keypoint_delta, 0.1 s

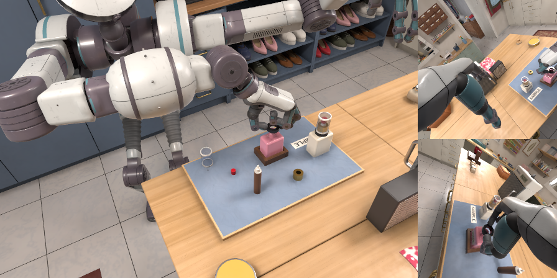R 125 609 641, 2 100 0, 100 -2 -4, 16, tips 24 32 134, 26 82 135, 9 56 79. L 395 373 745, 0 100 0, -13 0 99, 119, tips 21 14 152, 30 -130 154, 6 -130 154. Camera 1606, -6 70 71, 100 8 0

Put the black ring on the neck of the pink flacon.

R500505500515500499485500500t501503499i501495498m500500500 L499500500
